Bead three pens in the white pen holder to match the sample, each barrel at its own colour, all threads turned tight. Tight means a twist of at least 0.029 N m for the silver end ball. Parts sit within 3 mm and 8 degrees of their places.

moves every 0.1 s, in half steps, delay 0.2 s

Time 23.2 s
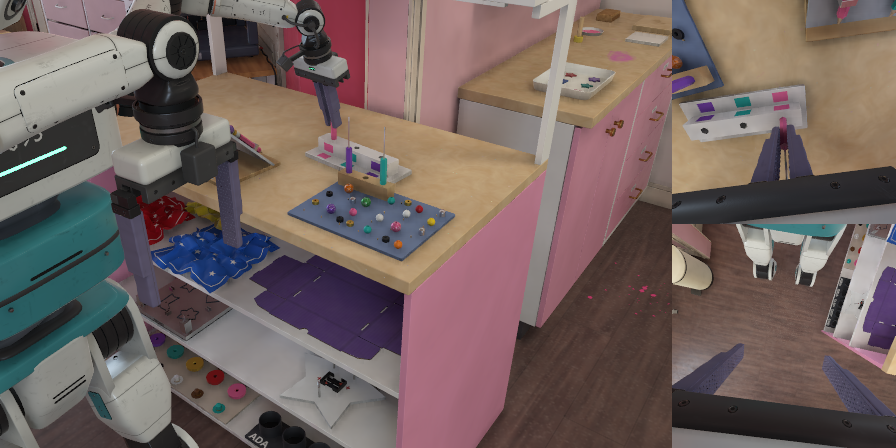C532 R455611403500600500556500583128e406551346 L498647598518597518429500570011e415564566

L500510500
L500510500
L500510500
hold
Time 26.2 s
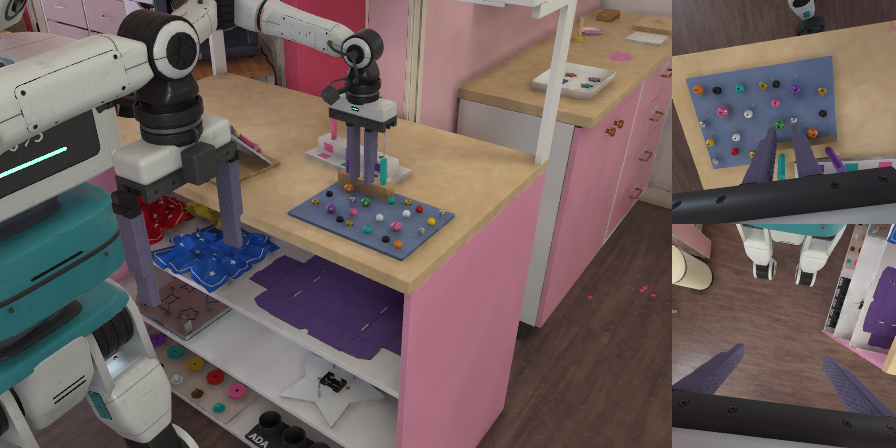C532 R455611403500600500556500583128e406551346 L512650533500600501422500563024e444569562

L502500501
hold
L505502504
L513504515
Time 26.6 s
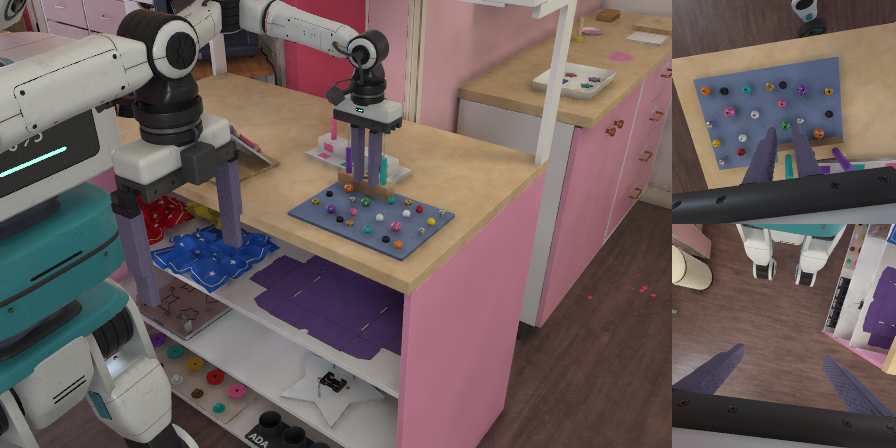C532 R455611403500600500556500583128e406551346 L513650531500600500422500563024e446569561

L522504530
L534504544
L537504547
L531502539
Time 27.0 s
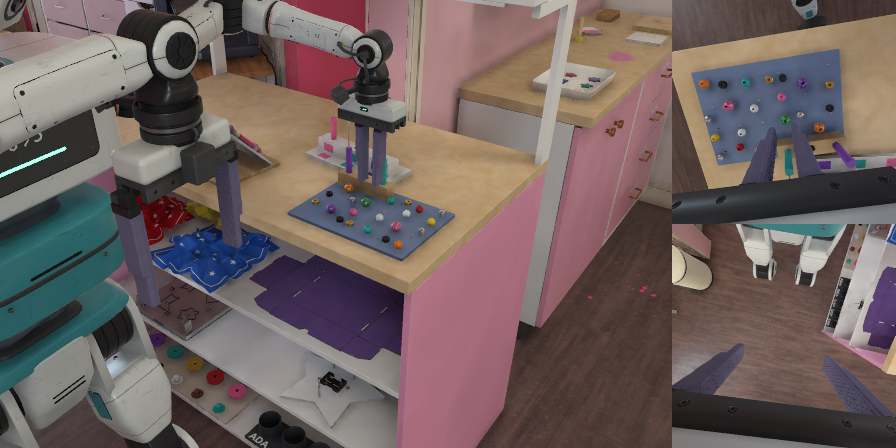C532 R455611403500600500556500583128e406551346 L516651535500600500422500563024e447570561

L519500525
L509500512
hold
L500500500
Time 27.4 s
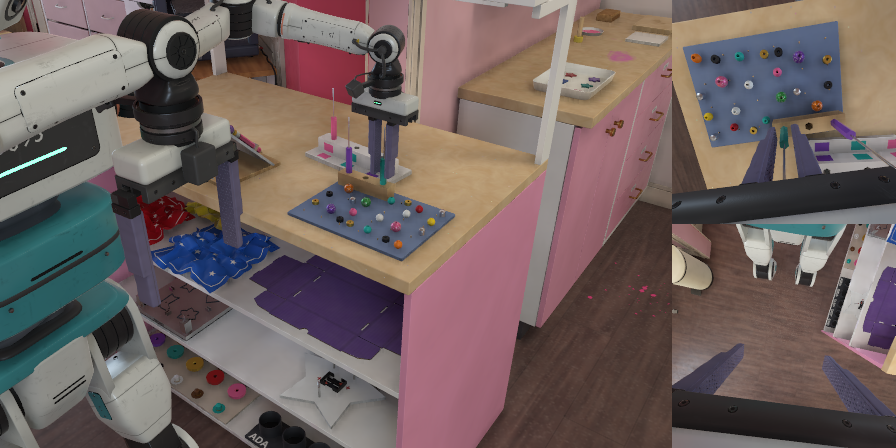C532 R455611403500600500556500583128e406551346 L523651543500600499422500563024e451572559

hold
L500500500501498498483
hold
L500500500500500500500
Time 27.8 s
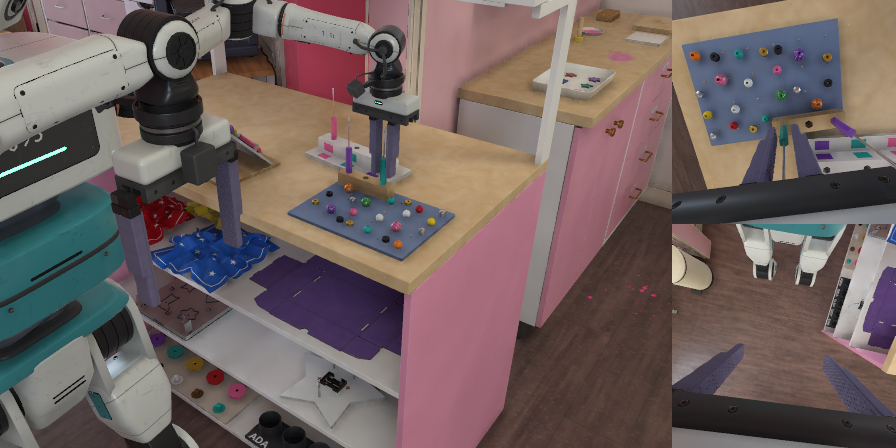C532 R455611403500600500556500583128e406551346 L523651543500600500422500563024e451572559

hold
hold
hold
hold
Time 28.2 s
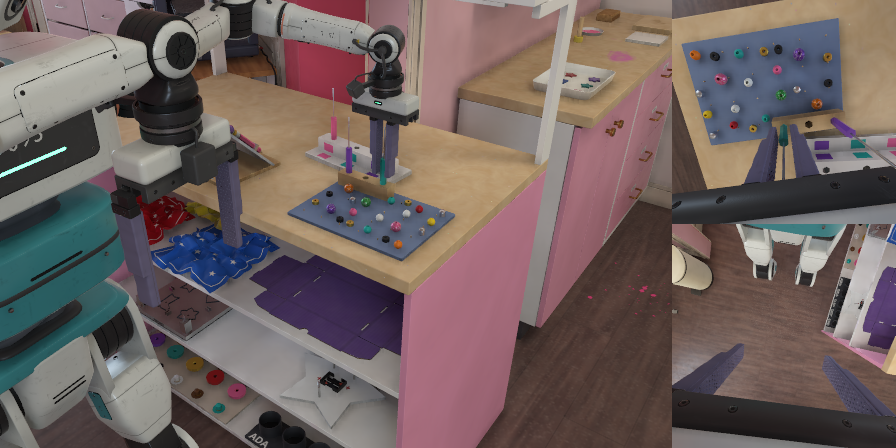C532 R455611403500600500556500583128e406551346 L523651543500600500422500563012e451572559

hold
L500492500500500500504e499508502
L500474500
L498458506
L495448516500502500500
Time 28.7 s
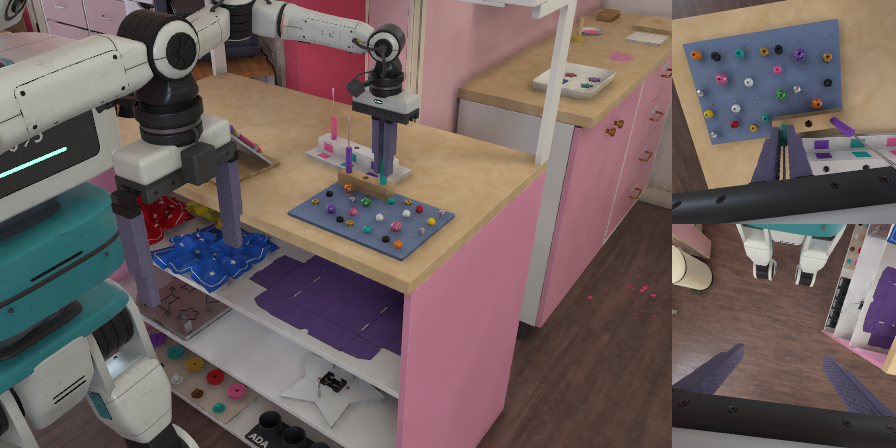C532 R455611403500600500556500583128e406551346 L523650543500600500422500563011e450572559

L488454539
L478472571499504502500
L472486595500508500500
L469492605500508500500
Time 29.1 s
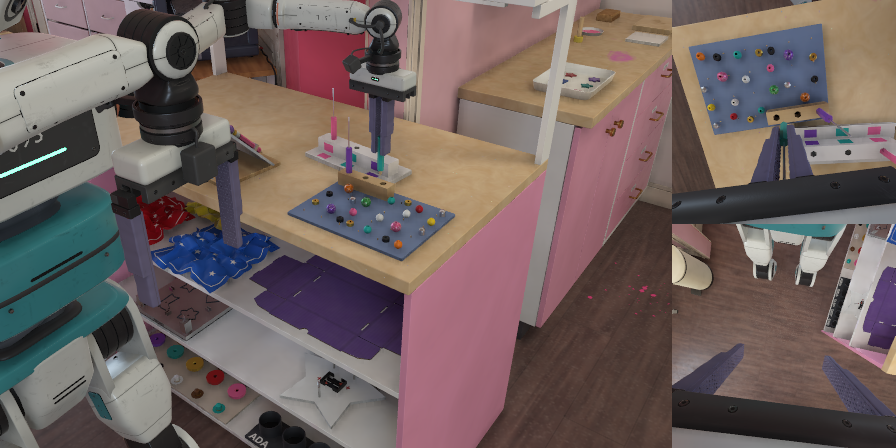C532 R455611403500600500556500583128e406551346 L521640549500600500423500564011e448571561

L468494607502508501500
L469498605502506501500e478500506
L473502593503506500500
L481508566
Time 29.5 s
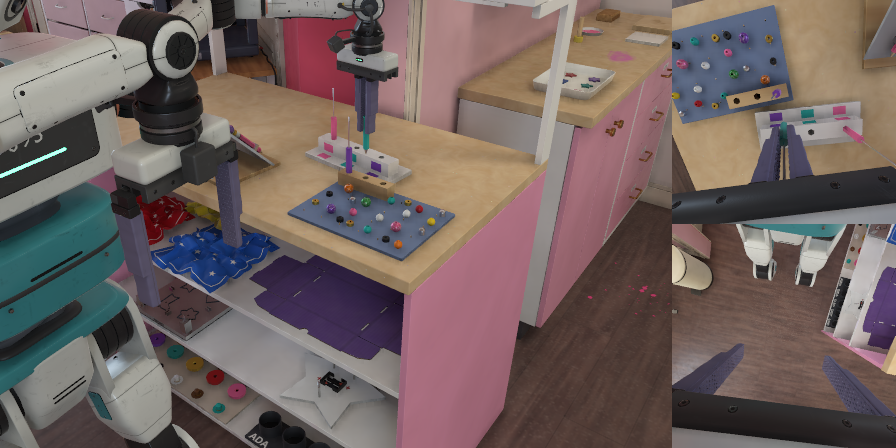C532 R455611403500600500556500583128e406551346 L515638572500600499427500568011e441568563

L489510537502502501500
hold
hold
L500500500
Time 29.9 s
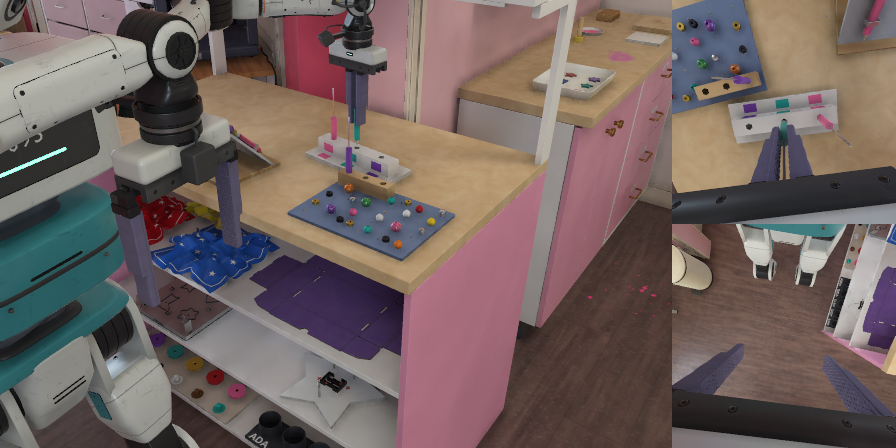C532 R455611403500600500556500583128e406551346 L511640585500600500429500570011e439569563

hold
L500502500
L500506500
L500510500
L503510500
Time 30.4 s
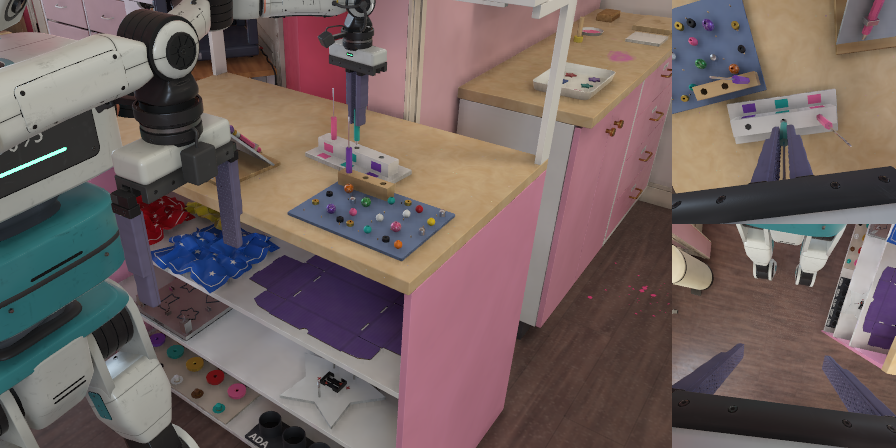C532 R455611403500600500556500583128e406551346 L511640585500600500429500570011e439569563

L503510500
L500512500
L500512500
L500510500
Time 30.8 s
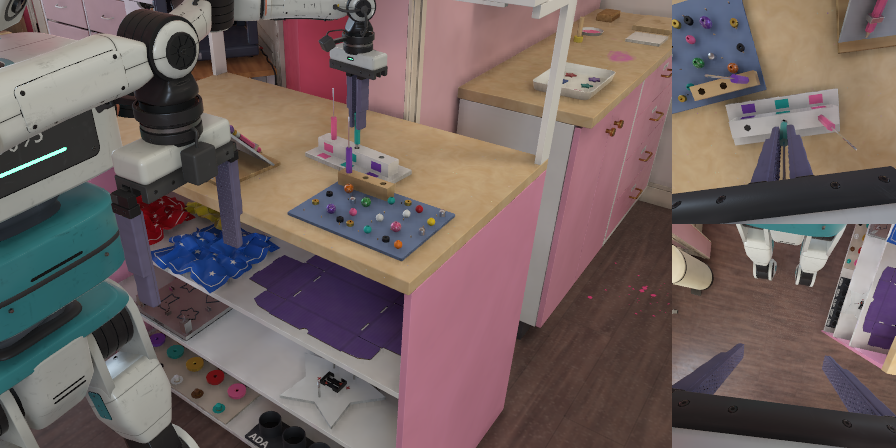C532 R455611403500600500556500583128e406551346 L511643585499600500429500570011e440569563

L500512500
L500512500
L500510500
L500510500
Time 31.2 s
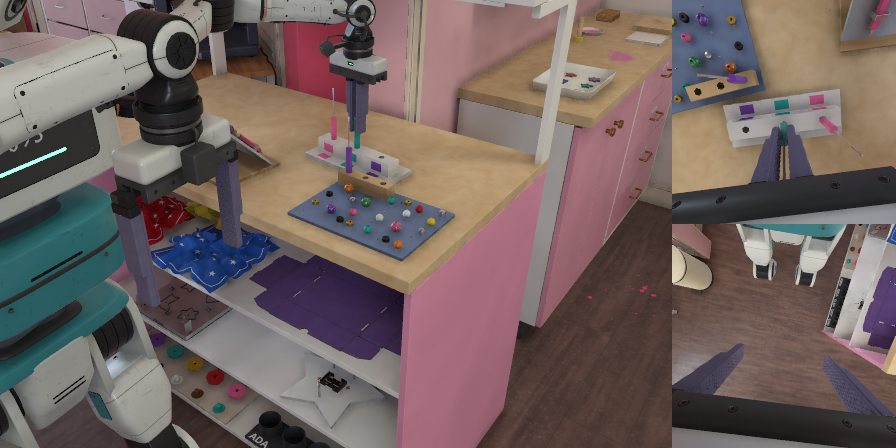C532 R455611403500600500556500583128e406551346 L511645585500600500429500570011e440569563

L500512500
L500512500
L500512500
L500512500
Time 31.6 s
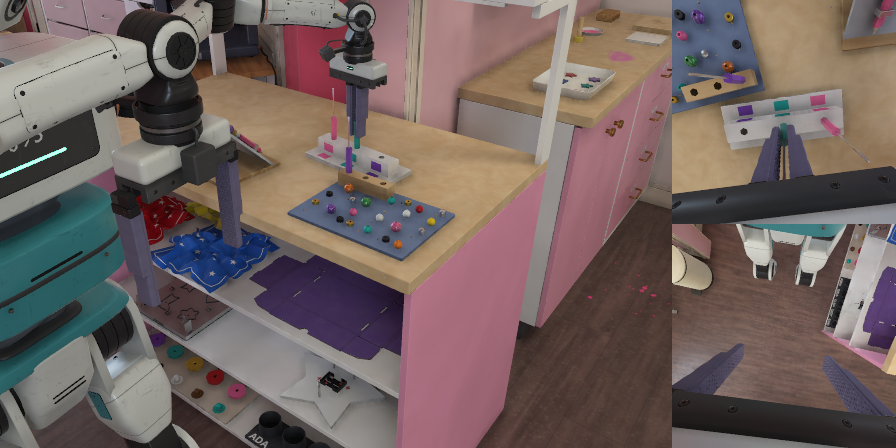C532 R455611403500600500556500583128e406551346 L511648585500600500429500570011e440570563

L500510500
L500508500
L500506500
hold
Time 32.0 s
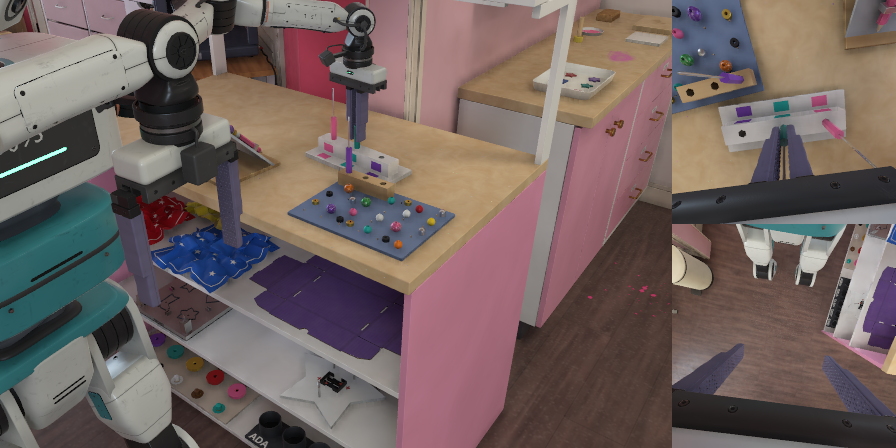C532 R455611403500600500556500583128e406551346 L511650585500600500429500570011e441570563

L500504500500502500500
hold
hold
L500500500
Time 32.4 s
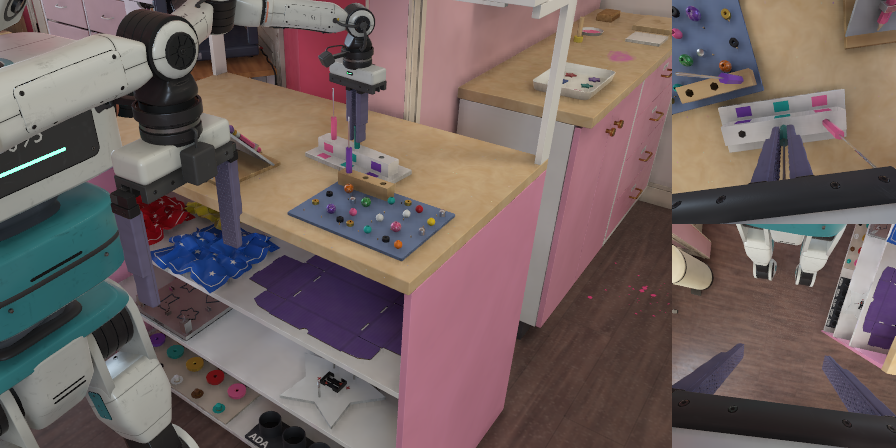C532 R455611403500600500556500583128e406551346 L511650585500600500429500570011e441570563

hold
hold
hold
L500500500500500500513
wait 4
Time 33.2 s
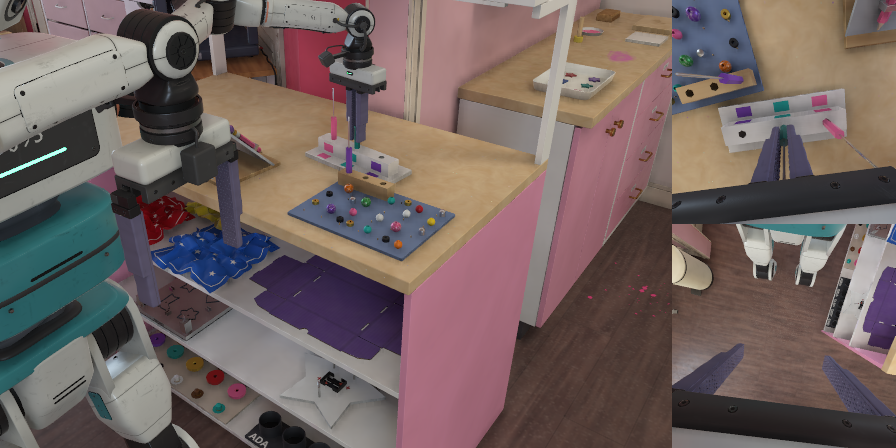C532 R455611403500600500556500583128e406551346 L511650585500600500429500571011e440570563

hold
hold
L493500492
L482500481
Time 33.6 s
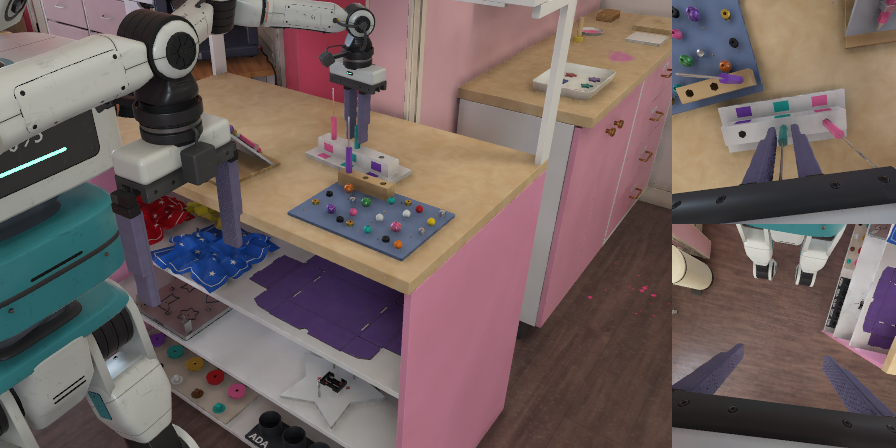C532 R455611403500600500556500583128e406551346 L511650585500600500429500571024e440570563

L463498466500498500500
L444496449
L429496438500496500500
L426500432498494499500e424476504
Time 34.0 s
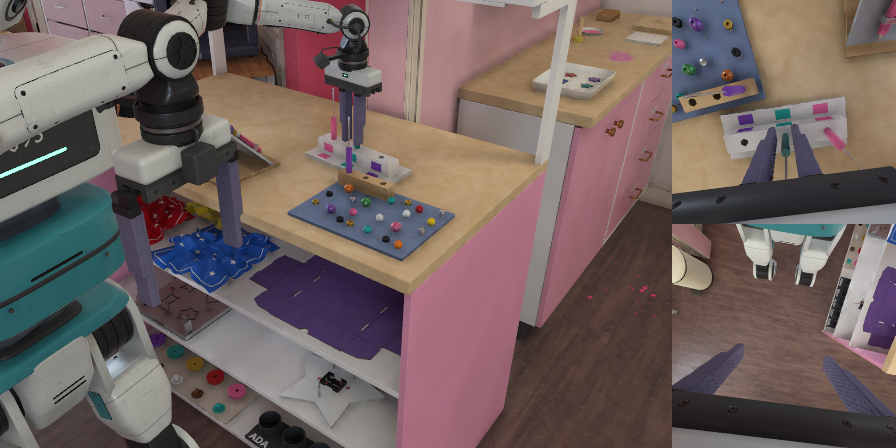C532 R455611403500600500556500583128e406551346 L507650581500600500429500570024e435568564

L441502426497492500500
L466502420497492500500
L499500416499492502500
L523500414499492502500
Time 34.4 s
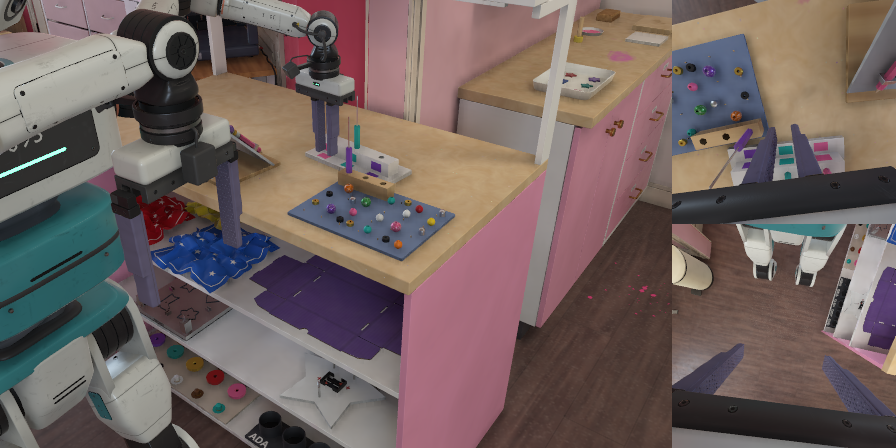C532 R455611403500600500556500583128e406551346 L492650566501600501426500567024e420562565

L528502428
L520502452499498502500
L510500475
L505500491498498499500
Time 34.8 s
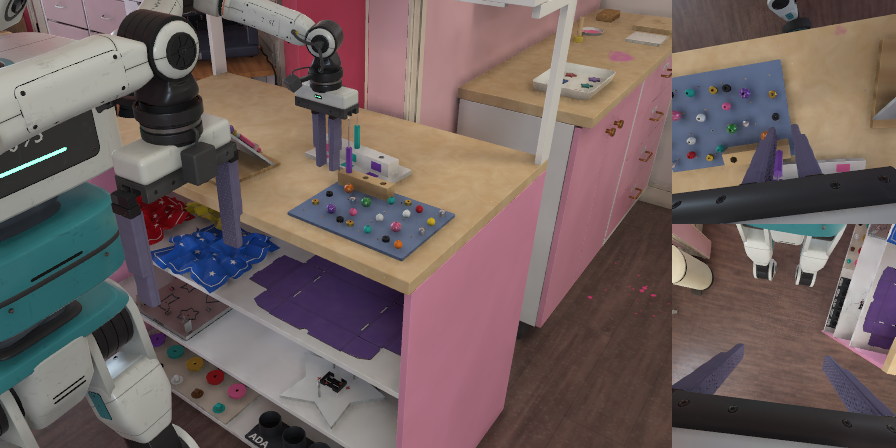C532 R455611403500600500556500583128e406551346 L495650549500600501423500563024e425560564

hold
hold
L509502512
L519504525
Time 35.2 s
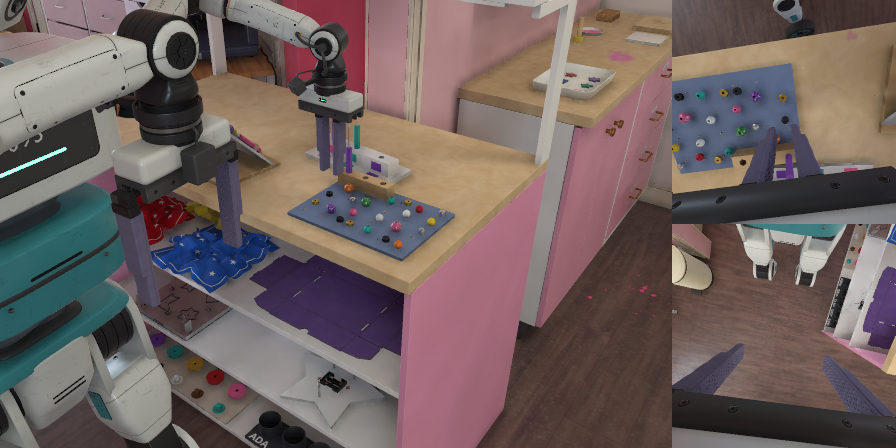C532 R455611403500600500556500583128e406551346 L496650545500600500422500562024e427561564

L531506539e519516502
L536504548e524520501
L534502541
L524500531
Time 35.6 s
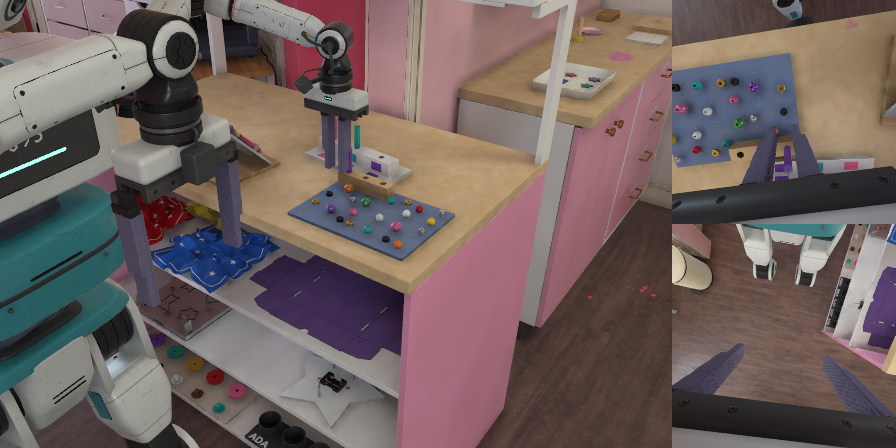C532 R455611403500600500556500583128e406551346 L500651550500600500422500562024e429563564

L512500517
hold
hold
hold
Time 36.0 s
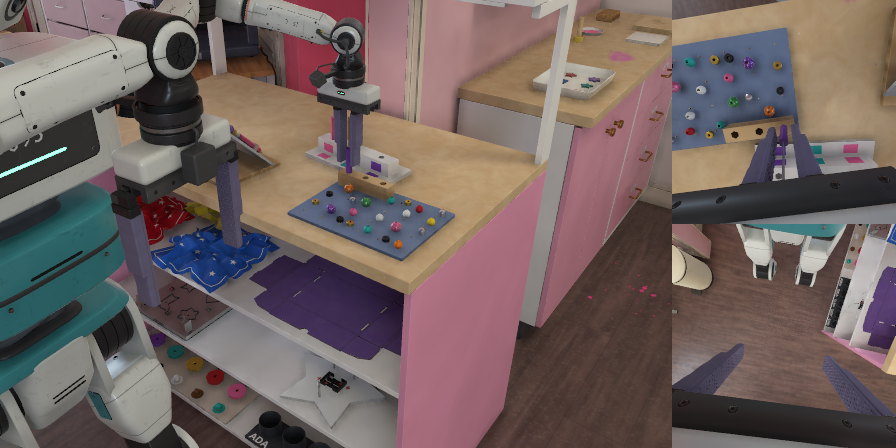C532 R455611403500600500556500583128e406551346 L506651557500600500422500562024e433565564

L500500500500500500483
hold
hold
hold
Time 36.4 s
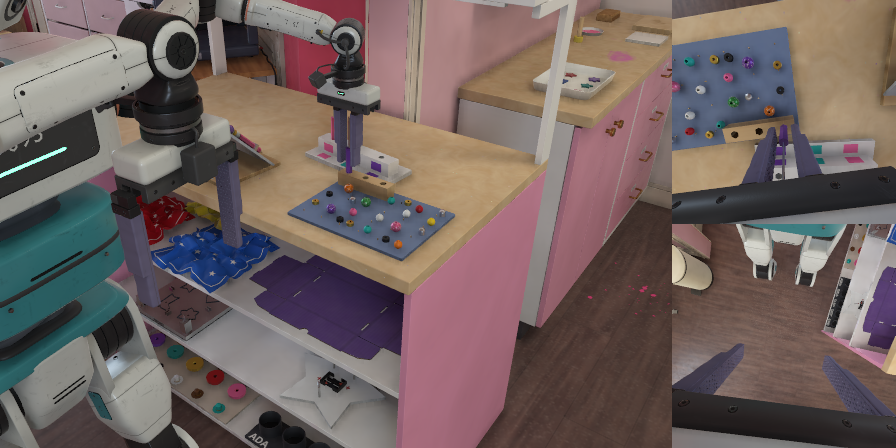C532 R455611403500600500556500583128e406551346 L506651557500600500422500562024e433565564

L500498500
L500486500
L500472500
L503456502500502500504
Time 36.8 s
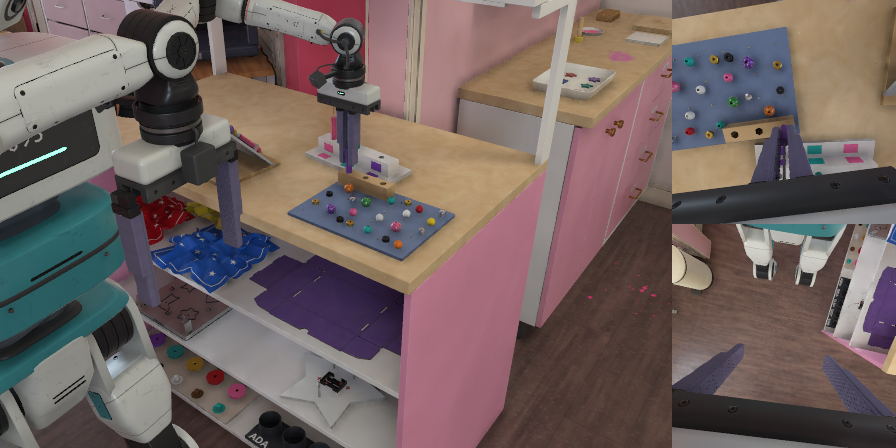C532 R455611403500600500556500583128e406551346 L506651557500600500422500562011e433565564

L512446507
L535458527500504500500
L557476544500508500500
L569490551502512501500
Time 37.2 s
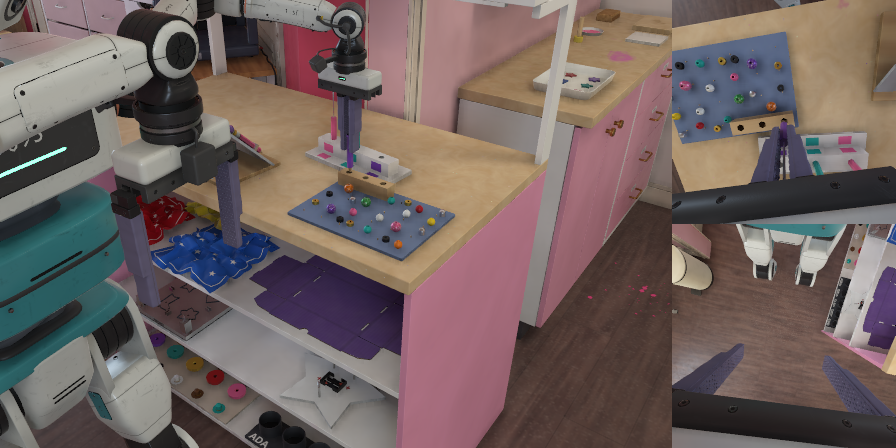C532 R455611403500600500556500583128e406551346 L507642558500600500423500563011e432564564

L569496551503512500500
L551504539501508498500
L530508526501504498500
L516506512
